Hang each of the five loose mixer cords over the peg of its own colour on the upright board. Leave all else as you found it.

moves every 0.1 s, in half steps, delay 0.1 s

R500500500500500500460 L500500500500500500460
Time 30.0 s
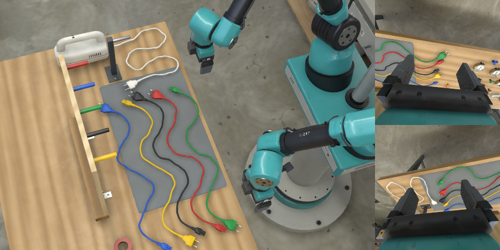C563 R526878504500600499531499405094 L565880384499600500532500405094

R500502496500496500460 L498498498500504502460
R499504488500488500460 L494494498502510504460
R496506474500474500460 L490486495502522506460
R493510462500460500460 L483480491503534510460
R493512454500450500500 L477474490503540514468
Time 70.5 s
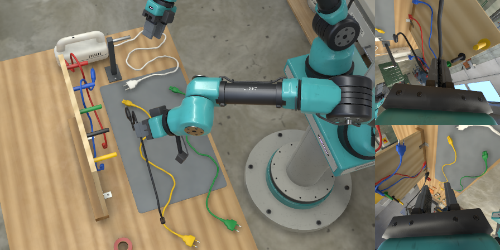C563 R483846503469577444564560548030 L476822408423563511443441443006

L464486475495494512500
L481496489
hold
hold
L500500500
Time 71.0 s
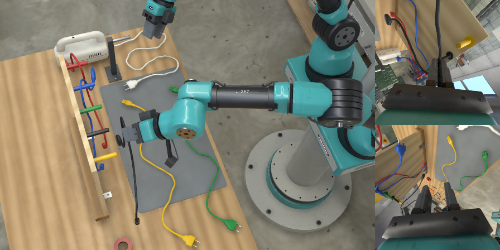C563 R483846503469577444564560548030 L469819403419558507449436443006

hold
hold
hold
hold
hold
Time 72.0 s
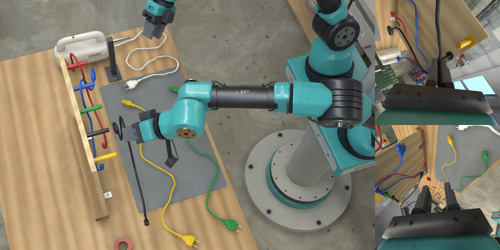C563 R483846503469577444564560548030 L469819403419558507449436443006

hold
hold
hold
hold
hold
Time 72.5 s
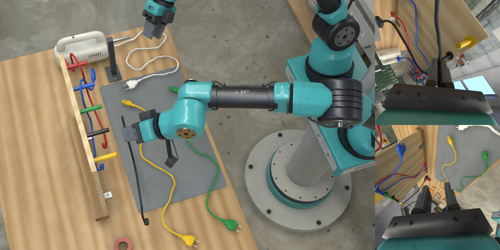C563 R483846503469577444564560548030 L469819403419558507449436443006

hold
hold
hold
hold
hold
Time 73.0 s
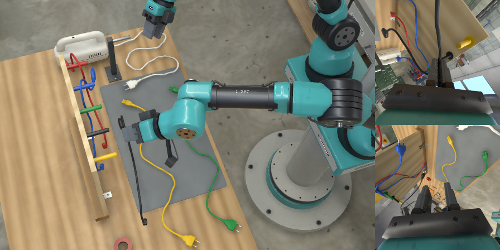C563 R483846503469577444564560548030 L469819403419558507449436443006

hold
hold
hold
hold
hold
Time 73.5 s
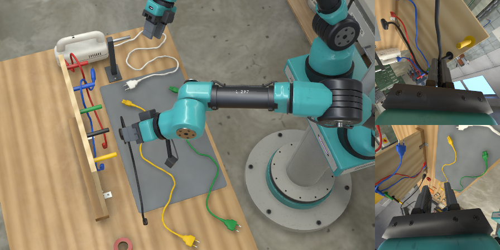C563 R483846503469577444564560548030 L469819403419558507449436443006

hold
hold
hold
hold
hold
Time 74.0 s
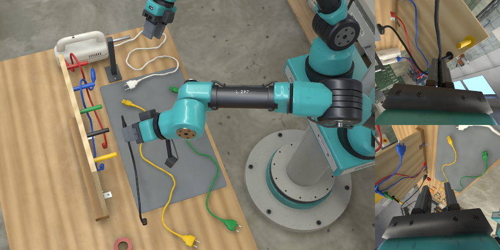C563 R483846503469577444564560548030 L469819403419558507449436443006

hold
hold
hold
L486500499
L470500496
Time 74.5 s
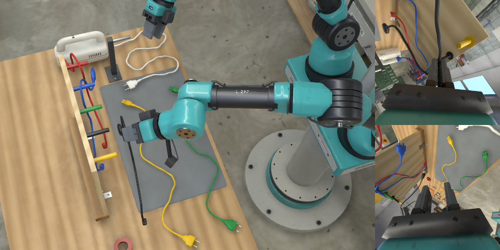C563 R483846503469577444564560548030 L469819403419558507449436443006

L455502493
L451498488
L449502482498500500500
L448502478494500500500
L452506479492500499500
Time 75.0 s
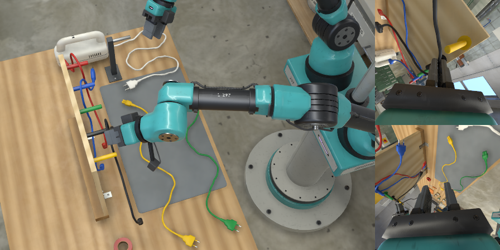C563 R483846503469577444564560548030 L457819400419559507449435444006

L463508483490500497500
L477512488490500497500
L492512495492500497500
L498506498494500498500
hold
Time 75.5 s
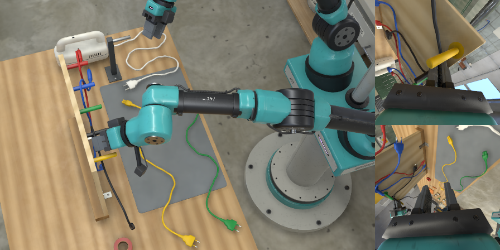C563 R483846503469577444564560548030 L450821397421561502447432449006

hold
hold
hold
hold
hold
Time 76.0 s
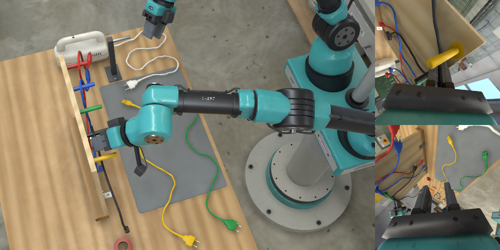C563 R483846503469577444564560548030 L450822397421561501447432450006

hold
hold
R502502498 L500502500500500500519
R507510487504498500500
R514520475508496499500
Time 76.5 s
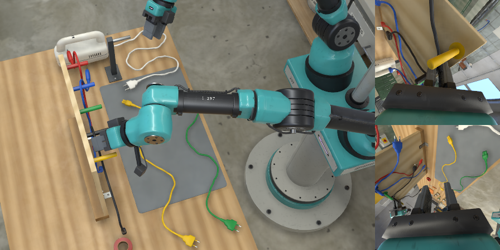C563 R484846502469577444564560548030 L450822397421561502447432449014

R529538454514492499500
R539552437520490499500 L502500500
R545558425522488498500 L512502503
R544560423522488496500 L525504510
R546562420524486496500 L545502515
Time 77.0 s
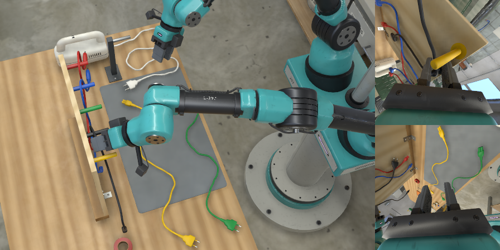C563 R493859487475586455560550562030 L451822398421561502447432449025

R547562424524486496500 L562502520500500500506
R547560424522486496500 L578498520
R546562422522486494500 L584504520498502498500
R546562422522486494500 L589510506498508496500
R547562424522486494500 L591520487495512492500
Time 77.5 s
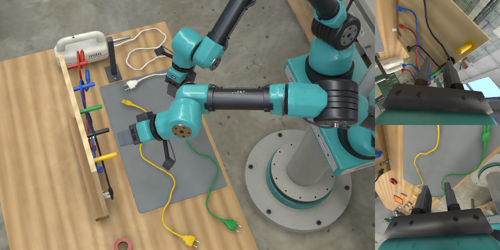C563 R506875466484595471552532579030 L470823402421561502446432451031

R546560422520484495500 L592526465493516490500
R547560424520484493500 L589532451491520489500
R545562427520486493500 L584534446491524489500
R545568429518486493500 L586536442491524489500
R537570437516488493500 L582536444491524489500
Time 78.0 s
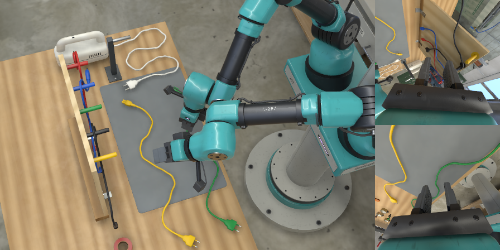C563 R518893445493599489541513590030 L495831391427568510433433466031

R532572446514490493500 L584534444491524489500
R527576456510492493500 L584534444493524490500
R521574464508494495500 L584534442493524492500
R516560473506496498500 L584534444493526492500
R511540483502498498500 L577530450495524492500
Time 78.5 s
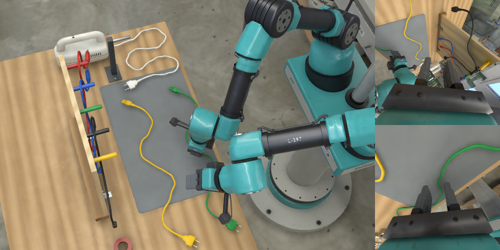C563 R526912433500600499534501594030 L518840375436574519423437487031

R506520494 L557522462498518494500
L536514475498512496500
R500500500 L517508487
hold
hold
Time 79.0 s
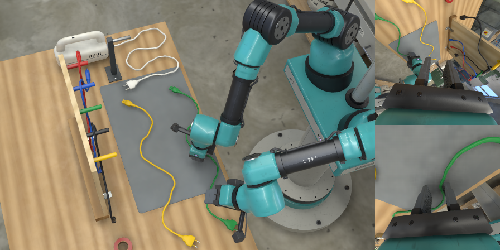C563 R527916431500600500534500594030 L529845368441577525420440498031

hold
hold
hold
hold
hold
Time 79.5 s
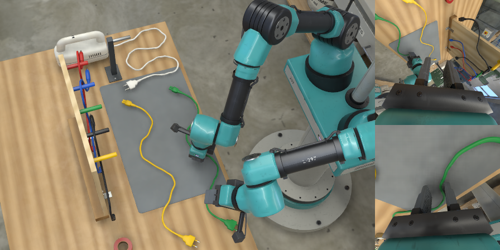C563 R527916431500600499534500594030 L529845368441577525420440498031

R504504502
R508506503500498500500
R508506503
R508506503
R506508502
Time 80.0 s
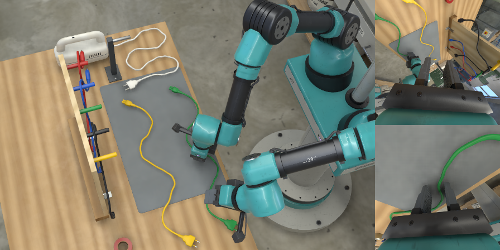C563 R528917432500600499533500594030 L529845368441577525420440498031

R502510500
R500512500
R500512500
R500500500
hold
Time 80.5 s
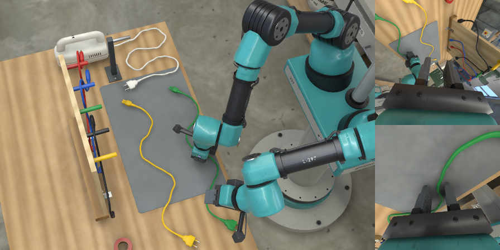C563 R529919432500600499533500594030 L529845368441577525420440498031

hold
hold
hold
hold
R500500500500500500470
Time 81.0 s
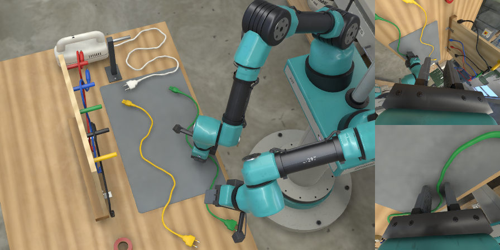C563 R529919432500600499533500594030 L529845368441577525420440498031

hold
hold
hold
hold
hold
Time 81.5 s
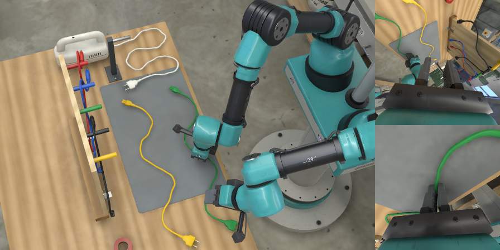C563 R529919432500600499533500594005 L529845368441577525420440498031

hold
hold
hold
hold
hold
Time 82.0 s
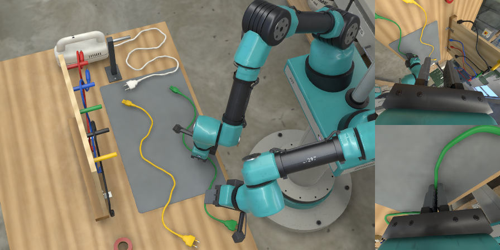C563 R529919432500600499533500594005 L529845368441577525420440498031

R500484500
R498464500498504500500
R494440500490516499500
R492424501480526497500
R488414501474532498500
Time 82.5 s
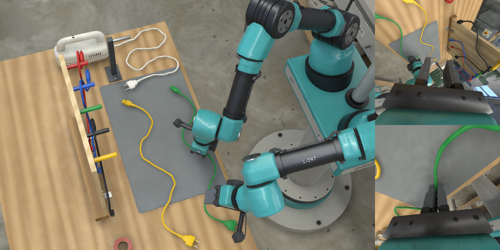C563 R528910432501600494541505591005 L529845368441577525420440498031

R486416501474536496500
R486418501473536492500
R488418501471534490500
R486412501471536490500
R480408501473536490500
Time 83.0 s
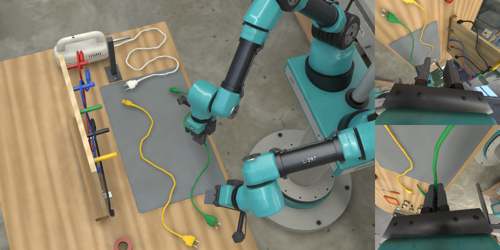C563 R525887432500595468569523569005 L529845368441577525420440498031

R472406504475534494500
R464400507476534496500
R456396507478534500500
R451400510480532505500
R447402512483528509500
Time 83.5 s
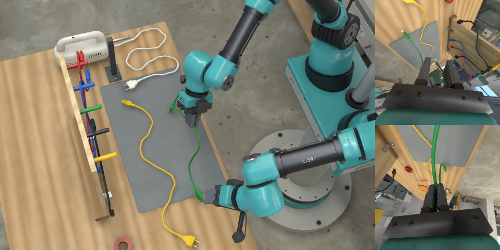C563 R516860433490585449587532537005 L529845368441577525420440498031

R443404512485526513500
R439410511487526515500
R433412511487526515500
R422420508489522517500
R416428504489520517500
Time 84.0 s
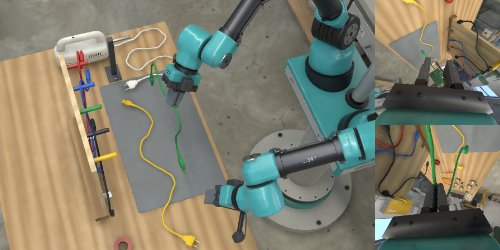C563 R499835437467576444588546510005 L529845368441577525420440498031

R416442500489518515500
R418454500491514515500
R417468496493510513500
R417476494493510511500
R419484492495508510500
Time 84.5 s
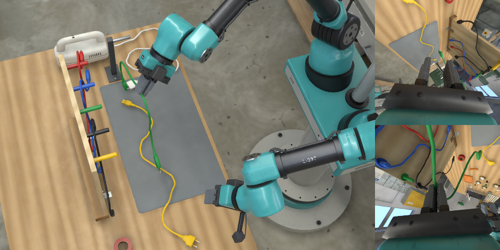C563 R476821436450566443582557494005 L529845368441577525420440498031

R421490492497506510500
R435494491497504508500
R455496493
R476498498500502502500
hold
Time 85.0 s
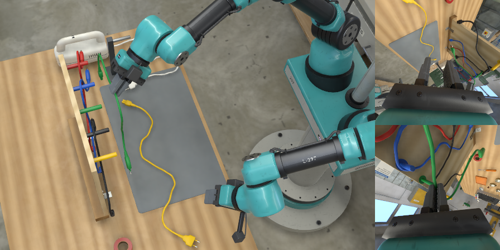C563 R459819434444561444578562489005 L529845368441577525420440498031

hold
hold
hold
hold
hold
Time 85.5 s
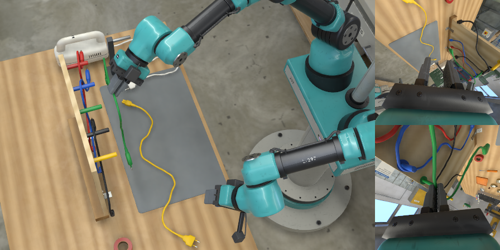C563 R459819434444561444578562489005 L529845368441577525420440498031

hold
hold
hold
hold
hold
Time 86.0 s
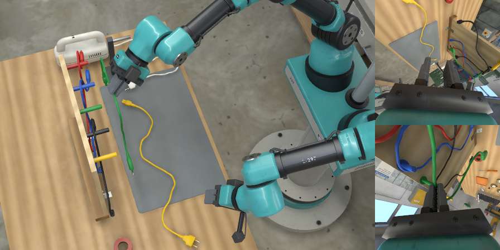C563 R459819434444561444578562489005 L529845368441577525420440498031

hold
hold
hold
hold
hold
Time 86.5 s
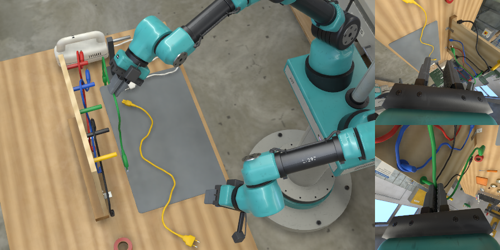C563 R459819434444561444578562489005 L529845368441577525420440498031

hold
hold
hold
R490500495
R477500490
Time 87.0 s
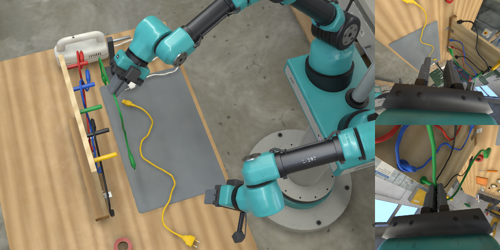C563 R459819434444561444578562489005 L529845368441577525420440498031

R463502487498500502500
R453500485
R449502484502500502500
R451500486504500502500
R459506491508500503500
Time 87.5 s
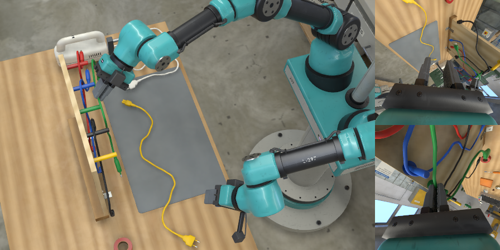C563 R447819430443561444577562490005 L529845368441577525420440498031

R466510495510500505500
R480512497510500505500
R492512501508502503500
hold
R500504498502500500500
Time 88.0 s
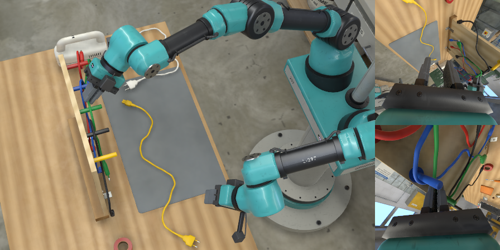C563 R441822429441563450575566494005 L529845368441577525420440498031

hold
hold
hold
hold
hold
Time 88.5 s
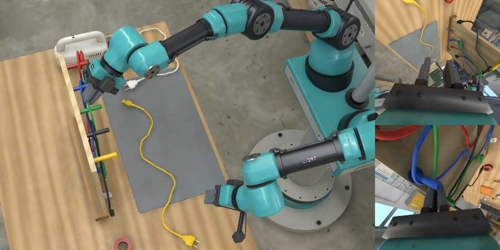C563 R441822429441563450575566495005 L529845368441577525420440498031

hold
R500500500500500500519 L495510508502496496500
L488524521503490490500
L475546538507480481500
R502500502 L468562553510472473500
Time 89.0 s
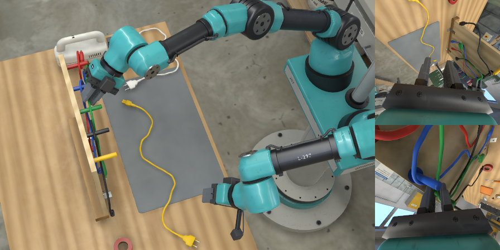C563 R441822429441563450575566495019 L527848371444580523417444493031

R510502505 L462570559510468469500
R525502508 L462572561508466469500
R543502515 L460574561506466471500
R560500522502500500506 L460572561504464472500
R570500531502498500500 L462572561504462472500
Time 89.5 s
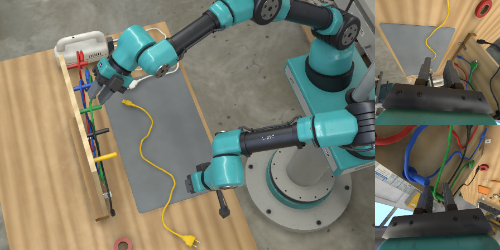C563 R448823432441563450575566495024 L516868387462591516412470462031

R573504541502496500500 L462572561502462472500
R567512559506490500500 L460572561500462474500
R558522576510486497500 L461574563498460474500
R542528587512482497500 L462574559498462476500
R533532594512480499500 L466576555496464478500
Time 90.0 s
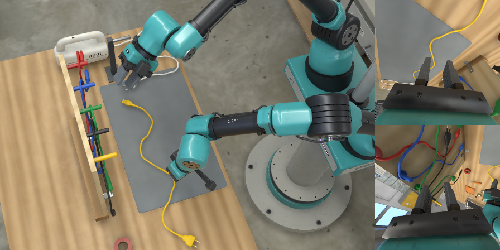C563 R466826447445566449575566504030 L506888404483598507427492432031

R529534596512478497500 L469578548495470482500
R529534598512478497500 L475578542497476484500
R529534596512478499500 L480576532497482488500
R529534598512478499500 L484574525497486490500
R527532596510476497500 L487560519498490494500
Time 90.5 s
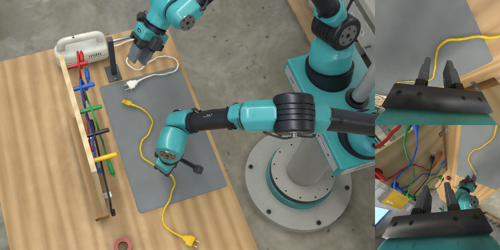C563 R474835474456572447572564526030 L499909415498600501444500417031

R527532594510476497500 L493540511498494498500
R529532594510478499500 L496518504
R527530588508480499500 L498506502
R519522565506484498500 L500500500500500500500
R511514541504490498500
